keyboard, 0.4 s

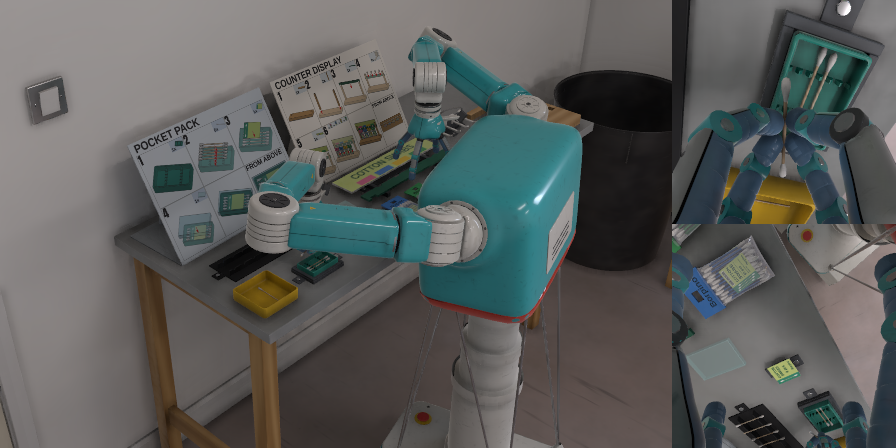R 210 1010 1839, 0 100 0, -46 0 -89, 126, tips 0 -73 123, 72 0 123, 0 72 123, -72 0 123. L -60 1141 1677, 0 100 1, 94 0 33, 8, tips 0 11 123, 10 0 122, 0 -10 122, -10 0 122. Base. Camera 2000, 0 54 84, 100 0 0

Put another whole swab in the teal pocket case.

L> d25 r2 s11 e15 x1
